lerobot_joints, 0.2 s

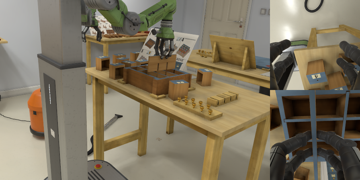R joints -10 -45 86 70 118 150 38, 380 -146 173, -5 -1 -100, 1 100 -1, 1, tips 18 -9 146, 18 8 146, -18 8 145, -18 -9 145. L joints 52 -19 73 58 121 147 -120, 324 513 175, 0 0 -100, 99 -14 0, 87, tips 18 52 146, 18 -52 147, -18 -52 147, -18 52 147. Torso joints 806. Base. Camera -562 -1093 435, 59 74 -32, 79 -62 4
{"right_j1.pos": -9.7, "right_j2.pos": -45.1, "right_j3.pos": 85.9, "right_j4.pos": 70.0, "right_j5.pos": 117.9, "right_j6.pos": 150.4, "right_j7.pos": 38.0, "right_grip.pos": 1, "right_thumb_x.pos": 18.4, "right_thumb_y.pos": -9.4, "right_thumb_z.pos": 145.9, "right_index_x.pos": 18.4, "right_index_y.pos": 7.9, "right_index_z.pos": 145.8, "right_middle_x.pos": -18.4, "right_middle_y.pos": 8.5, "right_middle_z.pos": 145.2, "right_ring_x.pos": -18.4, "right_ring_y.pos": -9.0, "right_ring_z.pos": 145.4, "left_j1.pos": 52.4, "left_j2.pos": -19.1, "left_j3.pos": 73.2, "left_j4.pos": 58.2, "left_j5.pos": 120.6, "left_j6.pos": 147.3, "left_j7.pos": -120.0, "left_grip.pos": 69, "left_thumb_x.pos": 18.4, "left_thumb_y.pos": 51.6, "left_thumb_z.pos": 146.5, "left_index_x.pos": 18.4, "left_index_y.pos": -51.8, "left_index_z.pos": 146.8, "left_middle_x.pos": -18.4, "left_middle_y.pos": -51.8, "left_middle_z.pos": 146.8, "left_ring_x.pos": -18.4, "left_ring_y.pos": 51.8, "left_ring_z.pos": 146.8, "t1.pos": 806.5, "forward.pos": 0.0, "left.pos": 0.0, "turn_left.pos": 0.0}

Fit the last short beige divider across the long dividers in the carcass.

{"right_j1.pos": -9.9, "right_j2.pos": -44.4, "right_j3.pos": 85.2, "right_j4.pos": 69.6, "right_j5.pos": 117.6, "right_j6.pos": 150.4, "right_j7.pos": 38.6, "right_grip.pos": 0, "right_thumb_x.pos": 18.4, "right_thumb_y.pos": 15.8, "right_thumb_z.pos": 130.4, "right_index_x.pos": 18.4, "right_index_y.pos": -28.6, "right_index_z.pos": 121.3, "right_middle_x.pos": -18.4, "right_middle_y.pos": -24.4, "right_middle_z.pos": 123.3, "right_ring_x.pos": -18.4, "right_ring_y.pos": 24.8, "right_ring_z.pos": 123.6, "left_j1.pos": 52.4, "left_j2.pos": -19.0, "left_j3.pos": 73.2, "left_j4.pos": 58.1, "left_j5.pos": 120.6, "left_j6.pos": 147.3, "left_j7.pos": -120.0, "left_grip.pos": 69, "left_thumb_x.pos": 18.4, "left_thumb_y.pos": 51.8, "left_thumb_z.pos": 146.5, "left_index_x.pos": 18.4, "left_index_y.pos": -51.1, "left_index_z.pos": 146.0, "left_middle_x.pos": -18.4, "left_middle_y.pos": -51.1, "left_middle_z.pos": 146.0, "left_ring_x.pos": -18.4, "left_ring_y.pos": 51.1, "left_ring_z.pos": 146.0, "t1.pos": 806.5, "forward.pos": 0.1, "left.pos": 0.1, "turn_left.pos": 0.0}
